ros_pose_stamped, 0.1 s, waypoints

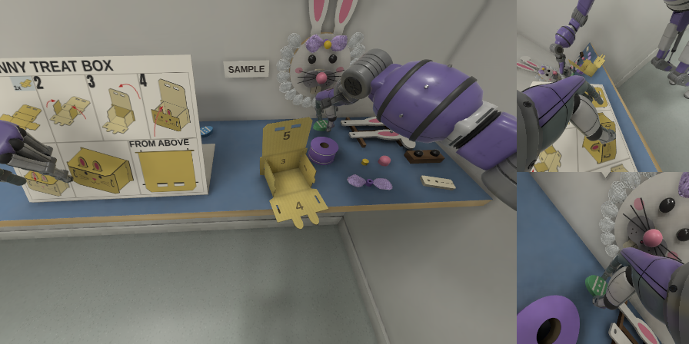R 694 -193 48, 10 -19 -98, 95 31 4, 21, tips 15 21 124, 15 71 125, 6 44 65, -10 41 57. L 379 373 146, 21 2 -98, -10 99 0, 40, tips 15 -9 124, 15 -85 125, 6 -44 75, -10 -40 66. Base. Head 1 49. Camera 180 2 397, 66 1 -75, 2 -100 0
right_pose: {position: {x: 0.6943, y: -0.1929, z: 0.0482}, orientation: {x: 0.587, y: 0.802, z: -0.046, w: 0.096}}
right_gripper: {position: 0.0214}
right_thumb: {thumb_x: 0.0152, thumb_y: 0.0210, thumb_z: 0.1243}
right_index: {index_x: 0.0153, index_y: 0.0712, index_z: 0.1251}
right_middle: {middle_x: 0.0063, middle_y: 0.0436, middle_z: 0.0654}
right_ring: {ring_x: -0.0100, ring_y: 0.0410, ring_z: 0.0575}
left_pose: {position: {x: 0.3791, y: 0.3726, z: 0.1463}, orientation: {x: -0.051, y: 0.993, z: 0.006, w: 0.107}}
left_gripper: {position: 0.0402}
left_thumb: {thumb_x: 0.0150, thumb_y: -0.0089, thumb_z: 0.1243}
left_index: {index_x: 0.0152, index_y: -0.0846, index_z: 0.1255}
left_middle: {middle_x: 0.0060, middle_y: -0.0436, middle_z: 0.0748}
left_ring: {ring_x: -0.0101, ring_y: -0.0400, ring_z: 0.0660}
base: {forward: 0.0000, left: 0.0000, turn_left: 0.000}
head: {pan: 0.020, tilt: 0.850}

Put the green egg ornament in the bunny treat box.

right_pose: {position: {x: 0.6493, y: -0.2027, z: 0.0925}, orientation: {x: 0.588, y: 0.802, z: -0.061, w: 0.085}}
right_gripper: {position: 0.0072}
right_thumb: {thumb_x: 0.0161, thumb_y: 0.0331, thumb_z: 0.1214}
right_index: {index_x: 0.0162, index_y: 0.0592, index_z: 0.1225}
right_middle: {middle_x: 0.0063, middle_y: 0.0446, middle_z: 0.0627}
right_ring: {ring_x: -0.0100, ring_y: 0.0422, ring_z: 0.0560}
left_pose: {position: {x: 0.3792, y: 0.3723, z: 0.1462}, orientation: {x: -0.051, y: 0.993, z: 0.007, w: 0.107}}
left_gripper: {position: 0.0401}
left_thumb: {thumb_x: 0.0151, thumb_y: -0.0088, thumb_z: 0.1243}
left_index: {index_x: 0.0152, index_y: -0.0849, index_z: 0.1254}
left_middle: {middle_x: 0.0065, middle_y: -0.0433, middle_z: 0.0741}
left_ring: {ring_x: -0.0101, ring_y: -0.0400, ring_z: 0.0659}
base: {forward: -0.0001, left: 0.0004, turn_left: 0.001}
head: {pan: 0.006, tilt: 0.847}
